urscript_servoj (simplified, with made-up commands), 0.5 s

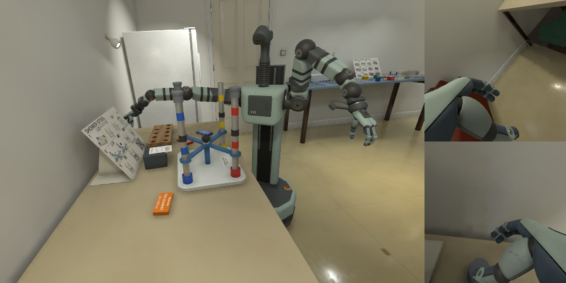R joints 115 60 31 24 42 -18 -16, 482 -779 103, 42 4 -91, 9 -100 0, 57, tips 13 4 104, 20 74 105, 5 74 105, -8 34 55. L joints 158 -2 -56 120 -23 -9 5, 394 486 170, -1 1 -100, -76 -64 0, 57, tips 13 -4 104, 20 -74 105, 5 -74 105, -8 -34 55. Torso joints 533. Base. Camera 1337 333 521, -80 -45 -40, -47 88 -5
right: servoj([2.0089, 1.0451, 0.5449, 0.4145, 0.7362, -0.3208, -0.2746])
right: rq_move(74)
right: set_thumb([0.013, 0.004, 0.104])
right: set_index([0.020, 0.074, 0.105])
right: set_middle([0.005, 0.074, 0.105])
right: set_ring([-0.008, 0.034, 0.055])
left: servoj([2.7561, -0.0279, -0.9760, 2.0865, -0.4043, -0.1552, 0.0805])
left: rq_move(74)
left: set_thumb([0.013, -0.004, 0.104])
left: set_index([0.020, -0.074, 0.105])
left: set_middle([0.005, -0.074, 0.105])
left: set_ring([-0.008, -0.034, 0.055])
set_torso([0.533])
set_base([0.000, 0.000, 0.0000])

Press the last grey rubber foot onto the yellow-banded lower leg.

right: servoj([2.0145, 1.0473, 0.5494, 0.4280, 0.7403, -0.3068, -0.2777])
right: set_thumb([0.013, 0.005, 0.104])
right: set_index([0.021, 0.074, 0.105])
left: servoj([2.7508, -0.0251, -0.9731, 2.0811, -0.4032, -0.1559, 0.0832])
left: rq_move(73)
left: set_thumb([0.013, -0.005, 0.104])
left: set_index([0.021, -0.074, 0.106])
set_base([0.000, 0.000, 0.0007])
